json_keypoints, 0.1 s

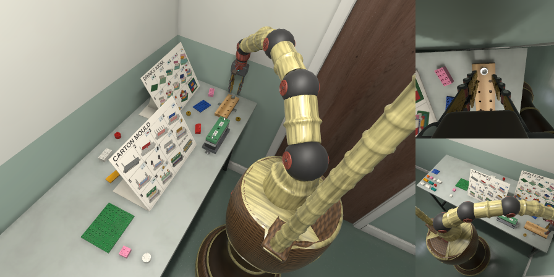R 553 -575 89, -1 1 -100, -99 -16 1, 37. Base. Camera 79 555 993, 31 -58 -75, -81 -57 11
{"arm": {"points": [553.8, -575.4, 209.4, 580.6, -570.3, 89.1, 524.6, -579.1, 89.6]}, "base": [0.0, 0.0, 0.000]}

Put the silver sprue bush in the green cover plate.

{"arm": {"points": [555.7, -578.1, 184.9, 583.7, -574.5, 64.8, 527.7, -583.3, 64.9]}, "base": [-0.1, -0.3, 0.000]}
